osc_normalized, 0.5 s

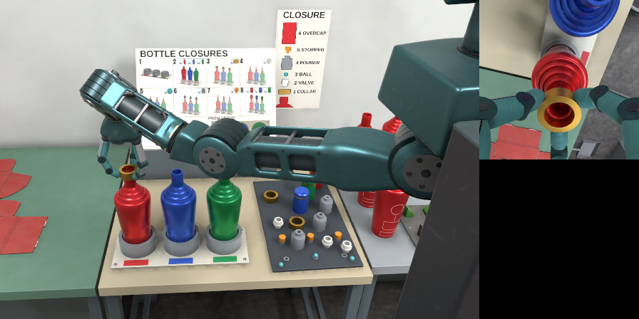R 485 459 243, 1 1 -100, -92 38 0, 34, tips 0 -24 152, 21 12 152, -23 13 151. Base. Camera -422 391 839, 82 -18 -54, -19 -98 2

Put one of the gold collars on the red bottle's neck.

[0.001, 0.000, -0.035, 0.000, 0.000, 0.000, 0.74, 0.000, 0.000, 0.000, 0.000, 0.000, 0.000, 0.000, 0.000, 0.000, 0.000, 0.000, 0.000]
